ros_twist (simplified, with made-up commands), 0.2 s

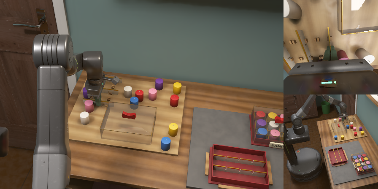R 659 45 29, 0 -1 -100, -100 0 0, 2. Base. Camera -354 -319 1066, 72 12 -68, 18 -98 1

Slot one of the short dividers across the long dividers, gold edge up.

twist: {linear: {x: 0.001, y: 0.001, z: 0.036}, angular: {x: 0.00, y: 0.00, z: 0.00}}
gripper: {position: 0.000}
cmd_vel: {linear: {x: 0.000, y: 0.000}, angular: {z: 0.00}}
